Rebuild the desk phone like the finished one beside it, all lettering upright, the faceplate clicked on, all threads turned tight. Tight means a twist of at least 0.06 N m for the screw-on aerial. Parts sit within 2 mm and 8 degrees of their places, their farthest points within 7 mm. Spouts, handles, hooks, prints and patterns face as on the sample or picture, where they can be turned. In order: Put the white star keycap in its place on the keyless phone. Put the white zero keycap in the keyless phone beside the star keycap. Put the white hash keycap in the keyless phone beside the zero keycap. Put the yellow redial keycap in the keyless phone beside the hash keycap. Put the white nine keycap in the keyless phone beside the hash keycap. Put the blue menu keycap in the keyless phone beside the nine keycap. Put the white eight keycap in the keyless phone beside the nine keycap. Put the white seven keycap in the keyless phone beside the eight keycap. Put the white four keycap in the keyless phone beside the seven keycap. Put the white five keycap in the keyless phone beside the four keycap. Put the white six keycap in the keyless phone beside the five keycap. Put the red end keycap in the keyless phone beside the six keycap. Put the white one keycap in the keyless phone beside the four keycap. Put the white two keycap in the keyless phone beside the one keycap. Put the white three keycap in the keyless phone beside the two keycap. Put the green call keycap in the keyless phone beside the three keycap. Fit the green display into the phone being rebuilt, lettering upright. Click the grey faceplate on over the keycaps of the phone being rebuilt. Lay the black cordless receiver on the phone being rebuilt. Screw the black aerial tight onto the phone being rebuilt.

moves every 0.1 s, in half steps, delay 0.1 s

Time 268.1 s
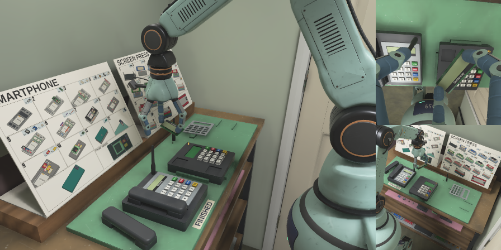C524 R485584445500600506580497559080t500448647i539524648m460524648e552478408

R541526554503572517500
R542526555500572517500
R542528555499572516500
R539534553499568516500
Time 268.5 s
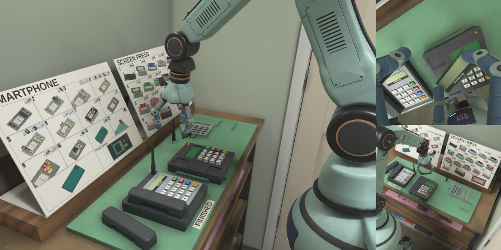C524 R494590457491599509599508508080t500448647i539524648m460524648e556476411

R533556544498556513500
R525574531498542511500
R513568516500522507500
R504550505
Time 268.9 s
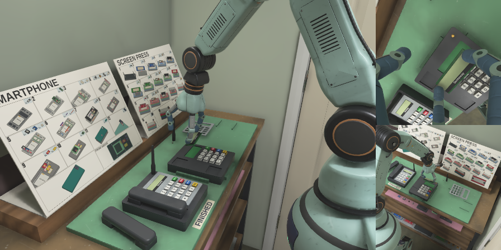C524 R501602467485598512592518465080t500448647i539524648m460524648e554479418

R500526500
R500508500
hold
hold
